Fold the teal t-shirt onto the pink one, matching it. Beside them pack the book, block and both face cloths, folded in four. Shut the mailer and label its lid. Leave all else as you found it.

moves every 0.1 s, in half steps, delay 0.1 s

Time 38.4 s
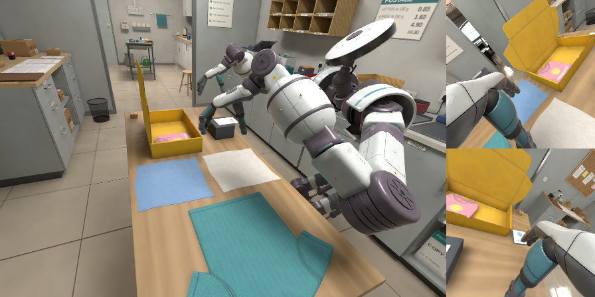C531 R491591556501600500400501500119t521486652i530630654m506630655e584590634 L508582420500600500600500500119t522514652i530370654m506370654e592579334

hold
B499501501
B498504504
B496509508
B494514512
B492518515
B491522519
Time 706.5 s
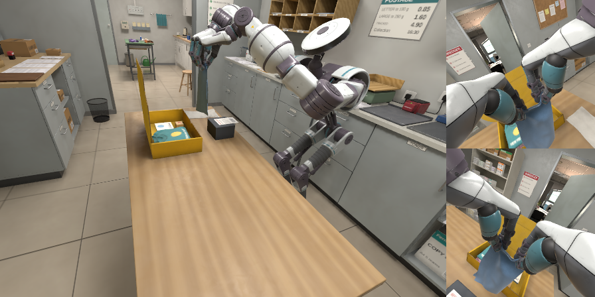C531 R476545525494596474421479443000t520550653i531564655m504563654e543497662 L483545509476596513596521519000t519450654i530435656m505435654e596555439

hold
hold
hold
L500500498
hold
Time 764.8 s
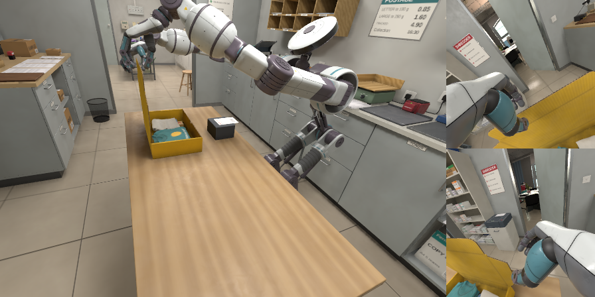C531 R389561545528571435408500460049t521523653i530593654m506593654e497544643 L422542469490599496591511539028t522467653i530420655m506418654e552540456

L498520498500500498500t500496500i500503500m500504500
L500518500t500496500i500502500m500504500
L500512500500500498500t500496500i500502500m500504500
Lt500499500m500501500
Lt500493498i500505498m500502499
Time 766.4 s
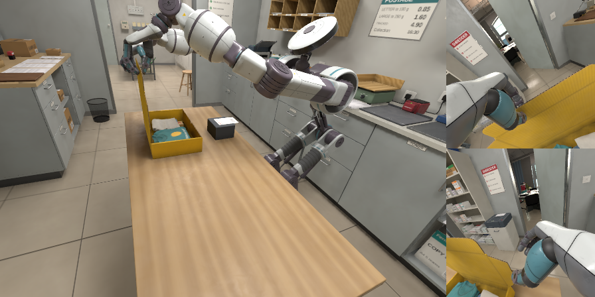C531 R389561545528571435408500460049t521523653i530593654m506593654e497544643 L422546468492600496591509539006t521456653i530429654m506431654e552542456

Lt500496500i500502500m500499500
Lt501489497i500508498m500500498
Lt502483495i500511496m500503498
Lt502485495i500510497m500505498
Lm501506498
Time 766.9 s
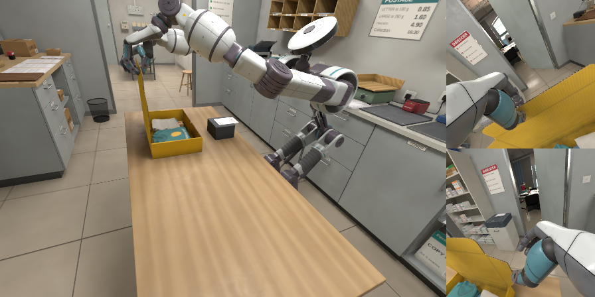C531 R389561545528571435408500460049t521523653i530593654m506593654e497544643 L422546468492600496591509539000t522451652i530433653m506432654e552543456

hold
Li499508497
Lt501486495m500506497
hold
hold
hold
L502498498
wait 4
L506500502498500508500
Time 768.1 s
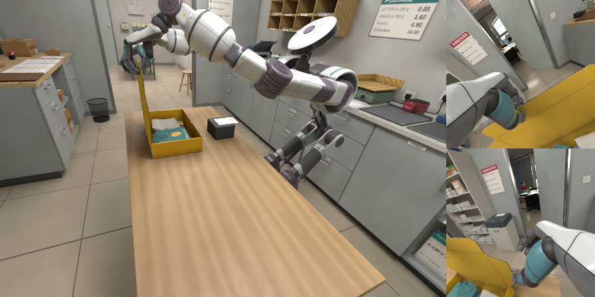C531 R389561545528571435408500460049t521523653i530593654m506593654e497544643 L422546468492600496591509539000t521452652i530433654m506433654e552543455

L510500503493500518500e527522453
L514500503491500522500e531524448
L514502503491500522500
L512502505491500522500
L512502507491500520500
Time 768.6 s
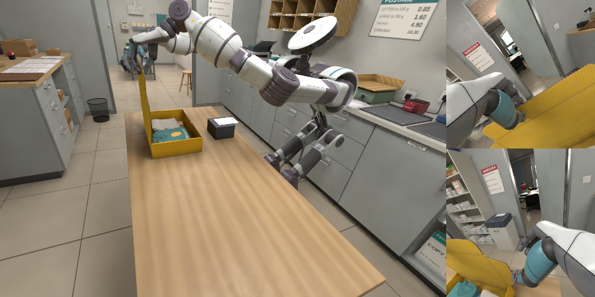C531 R389561545528571435408500460049t521523653i530593654m506593654e497544643 L424546469477597490589525538000t521452652i530433654m506433654e558548445

L512504507491500520500
L512506505491500522500
L512506505491500522500
L512508505491500522500
L510510505491500520500e526522471
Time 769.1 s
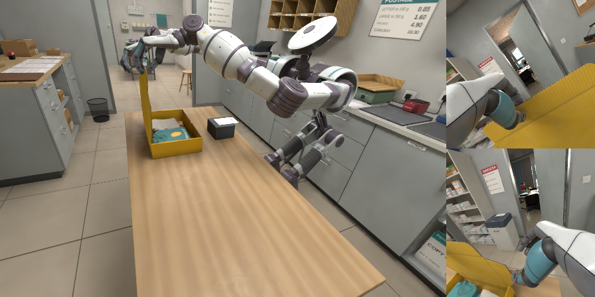C531 R389561545528571435408500460049t521523653i530593654m506593654e497544643 L426547470459589482582545535000t521451652i530433654m506432654e564555436

L510510505491500520500
L508512502491500522500
L508514502491500522500
L508516502491500520500t502488496i500511496m500508496
L506518502491500520500
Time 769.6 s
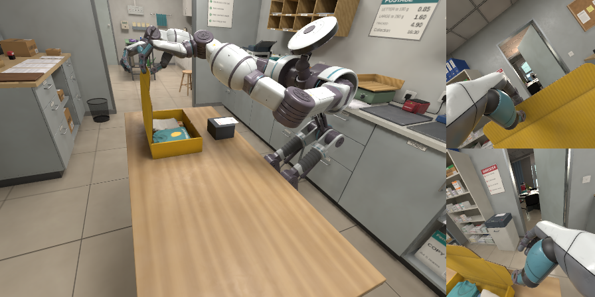C531 R389561545528571435408500460049t521523653i530593654m506593654e497544643 L429547471443579476572562531000t521451652i530432654m506432654e569562430

L504520502491500522500
L504522500491498522500e515534487
L502522500491498522500e515534489
L500526500491500522500e513536491
L500528498491500522500
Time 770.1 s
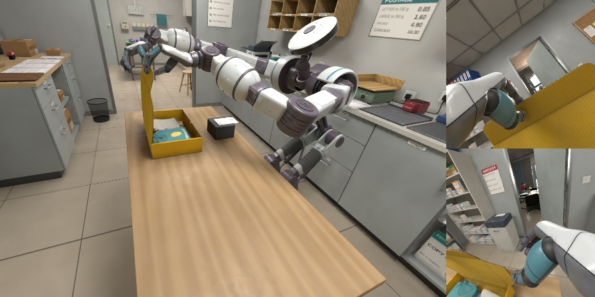C531 R390561545528571435408500460049t521523653i530593654m506593654e497544643 L431548472428562469557578525000t521451652i530431655m505431655e573569426

L500528498489500521500
L498530498489498521500t502487496i499512496m501507497
L496532498491498522500
L496532496491500522500
L494532496489500521500e508538500
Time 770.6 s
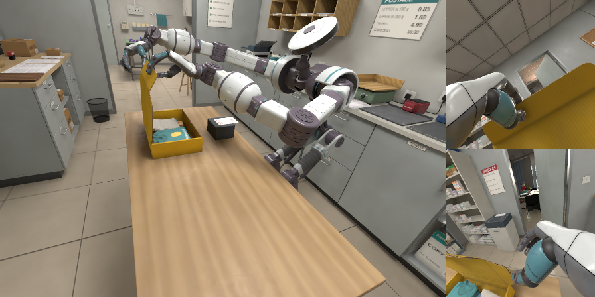C531 R390561545528571435408500460049t521523653i530593654m506593654e497544643 L433550473417544465540590518000t521449651i530430655m505430655e576579425

L494532496489498521500
L496532498491498520500
L496532496491500520500
L494528496491500520500
L492524496495498512500
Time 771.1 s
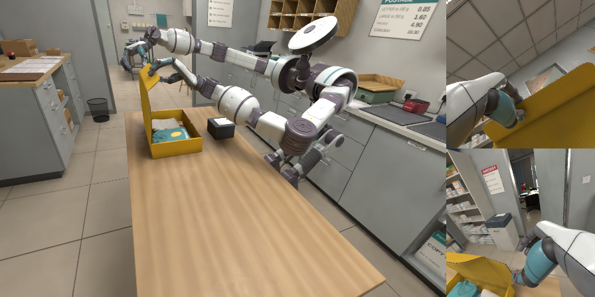C531 R390561545528571435408500460049t521523653i530593654m506593654e497544643 L434553474410523462521597509000t522448651i530430655m506429655e578588425

L492518496498498504500
hold
hold
hold
hold
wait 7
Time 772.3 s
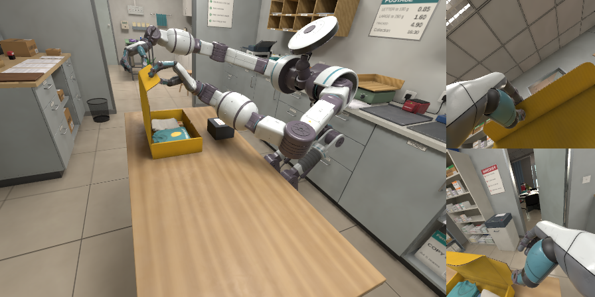C531 R390561545528571435408500460049t521523653i530593654m506593654e497544643 L434554474409517461515599506000t522448651i530430655m506429655e578591426

hold
L496518498t501492497i499509496m501507497
L500524498502500496500t500497499i500503499m500502499e504502496
L502528500502500494500t500501500i501500500m499500500
L502528498i500501500m500501500
L500528498502498496500i500501499m500501499
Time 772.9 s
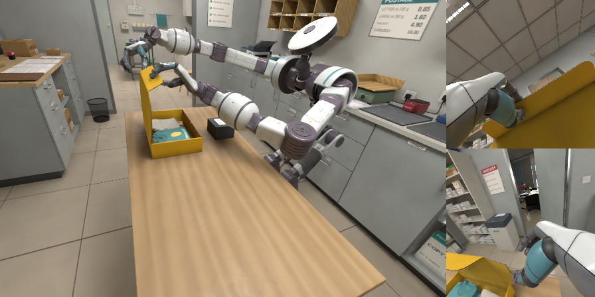C531 R390561545528571435408500460049t521523653i530593654m506593654e497544643 L435556474409518462517598507000t522447651i530427655m505427656e579591425

L500524500502498496500i500502499
L502522500502500492500t500502500i500500499m500499499
L502526500505500490500
L498530498505500490500t500507500i499498499m501497498
L494532498503498490500t500505501i499501499m501500498e502498498
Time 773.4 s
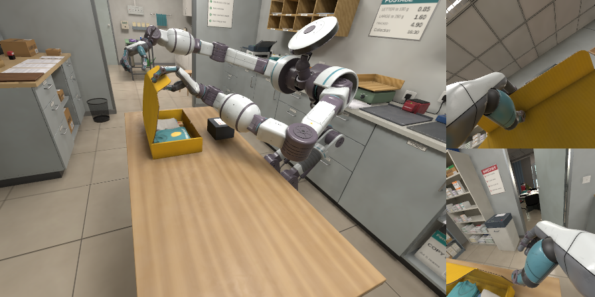C531 R390561545528571435408500460049t521523653i530593654m506593654e497544643 L437561475410524462522597510007t521451651i530423655m505424656e580593425

L494528496503498490500t500508501i499499499m501498498
L494530496505500488500t500507502
L492534496505500488500t500510501i500500498m500499498
L492530496505498490500t500511501i500497499m500497499
L494518498502498494500t500507500i500496499m500495499
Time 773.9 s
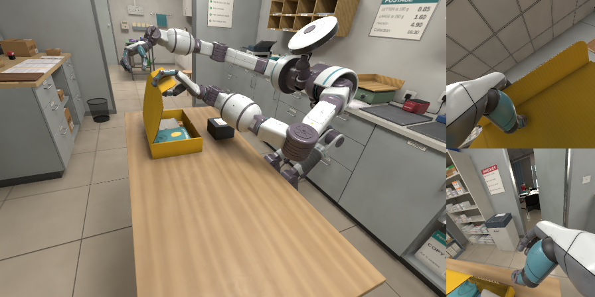C531 R389561545528571435408500460049t521523653i530593654m506593654e497544643 L437567475413532463530595513026t521463653i529417654m506417654e581593424

Lt500504500i500498500m500496500
hold
Lm500500501
Lt500503500i501499500m500499501
L498498498500500498500
L502488500500500496500t500503500i500498500m500499500
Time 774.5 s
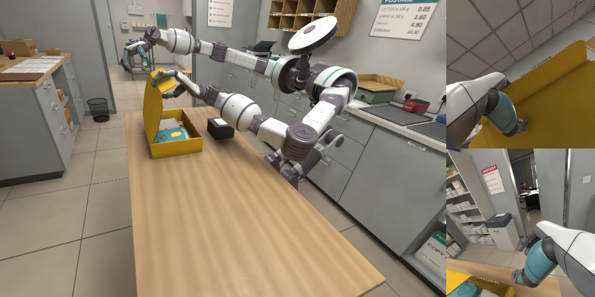C531 R389561545528571435408500460049t521523653i530593654m506593654e497544643 L437567475413534464531594514037t521470653i530412654m506412654e580593424

L506482500500498494500t501504500i500497500m500497500
L508478502500498494500t501503500m500498500e498478496
L506476502502500496500t500505500i500496500m500496500e498476496
L504476502502500496500t500502500i500498500m500498500
L500478500502500492500t500505500i500495500m500495500
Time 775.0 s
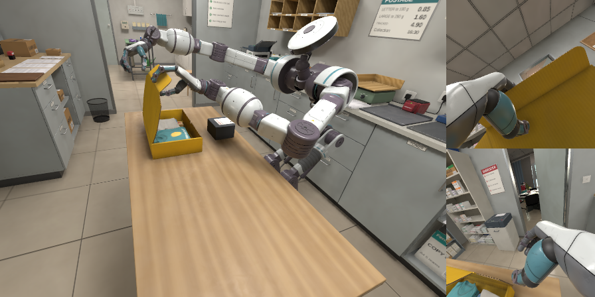C531 R389561545528571435408500460049t521523653i530593654m506593654e497544643 L439563475415539464536592515047t521475653i530407654m506409654e580588423

L498476500504500492500t500502500i500498500m500498500
L500472500504500492500t500505500i500495500m500495500
L500474500503500490500t500502500i499498501m500498500
L500474498503500490500t500505500i499495500m500496500e494466498
L498474498505500490500t500502500i499500500m500499500
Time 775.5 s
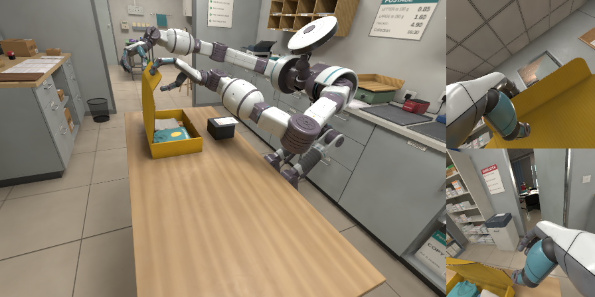C531 R389561545528571435408500460049t521523653i530593654m506593654e497544643 L439556475419546465543589518058t521480653i530401655m506403654e579583423

L496474498505500490500t500505500i500498500m500496500
L496476500504500492500t500506500i501497500m500495500
L498486500502500494500m500495500
L500494500
hold
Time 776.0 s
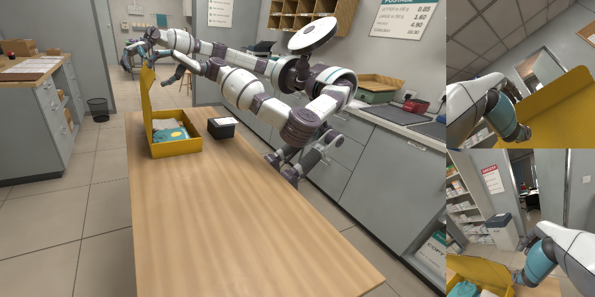C531 R389561545528571435408500460049t521523653i530593654m506593654e497544643 L438551475422553467549585521070t521487653i530397655m506397654e577576424

hold
L499498490502500498500t501497500i500502500m500502500
L497494484504500494500t501494500i500503500m500501500
L495492480504500492500t501482499i500510500m500505500
L495494482503500490500t500498500i500502500m500503500
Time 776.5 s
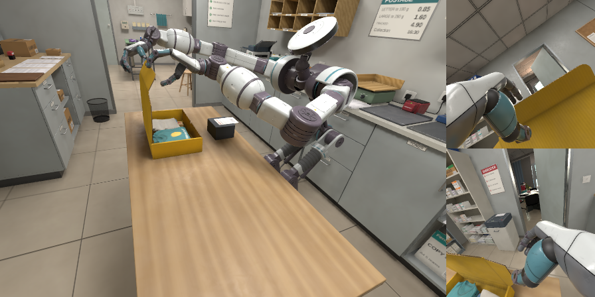C531 R389561545528571435408500460049t521523653i530593654m506593654e497544643 L438550473424556467551583522067t521485653i530398655m506397654e577575423

L497494482502500492500t499500500i500503500m500505500e506482494
L497494482504500492500t500501500i500504500m500505500e506480494
L497494484504500492500t500497500m500505500
L497496486504500492500t500496500i500505500m500505500
L497496488504500492500t500497500i500505500m500505500
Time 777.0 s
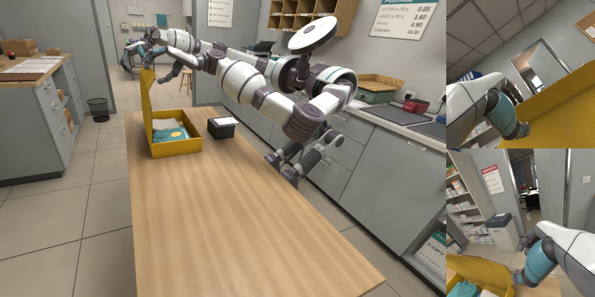C531 R389561545528571435408500460049t521523653i530593654m506593654e497544643 L437549468428562469557578525053t522478653i530406655m506405655e578571423

L497496488502502492500t500497500i500505500m500505500
L499498488502502492500t500497500i500504500m500505500
L499498488502500492500t500497500i500504500m500505500
L499498490504500492500t500497500i500504500m500505500
L499500490504500492500t500496500i500505500m500505500
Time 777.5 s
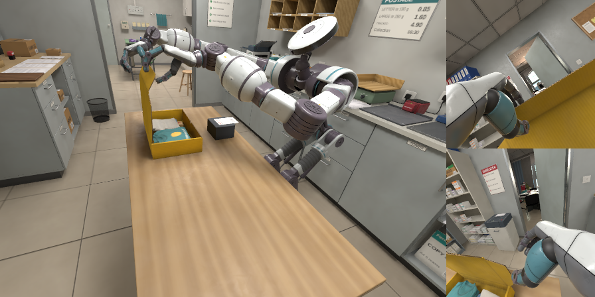C531 R389561545528571435408500460049t521523653i530593654m506593654e497544643 L436548465433568471563573527040t522474653i530413655m506413655e578568422

L499502490502500494500t500496500i500504500m500504500
L498500492502500494500t500496500i500504500m500504500
L498500492502500492500t500496500i500504500m500504500
L498498494502500492500t500496500i500504500m500504500
L498498496504500494500t500496500i500504500m500504500
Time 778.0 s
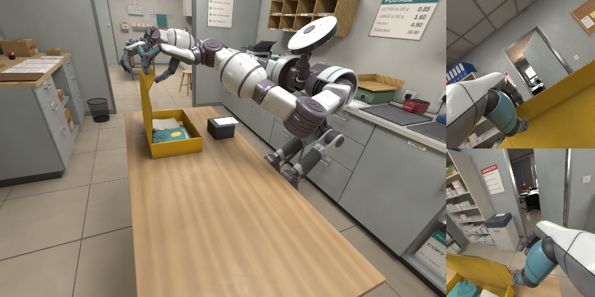C531 R389561545528571435408500460049t521523653i530593654m506593654e497544643 L436549463437573473567568529029t522469653i530419655m506419655e578566422

L500498498502500494500t500495500i500504500m500504500
L500500498502500494500t500492500i500505500m500505500
L500498498502500496500t499496500i500505500m500505500
L500498498502500496500t499496500i500506500m500505500
L500498500502500496500t500496500i500506500m500505500
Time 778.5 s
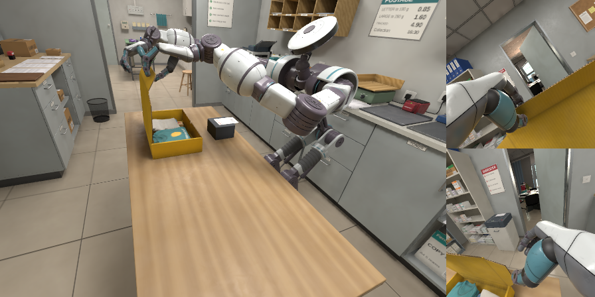C531 R389561545528571435408500460049t521523653i530593654m506593654e497544643 L436549462442577475571563530013t522460653i530427655m506427655e577564423

Lt500496500i500506500m500505500
Lt500495500i500505500m500505500
L502504500495500510500t500495500i500501500m500504500e508504492
L504506500491498520500t500498500i500500499m500501499
L504512500489498523500t502486495i499512495m500505497
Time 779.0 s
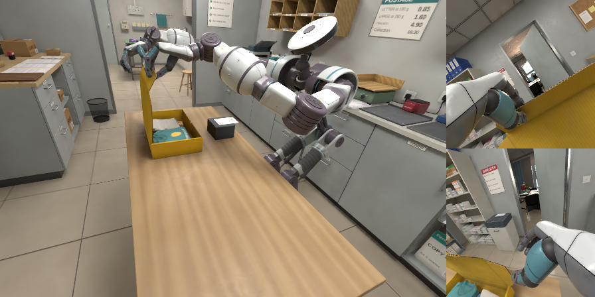C531 R389561545528571435408500460049t521523653i530593654m506593654e497544643 L436548462441577475571564530001t521455654i530434655m506434655e578564423

L502516500489500523500t503473489i499521491m501510495
L502518500491500524500t504465483i499527488m501514493
L502522500491500525500
L498524500489500525500
L496526498489500523500t505467484i499526487e512544497
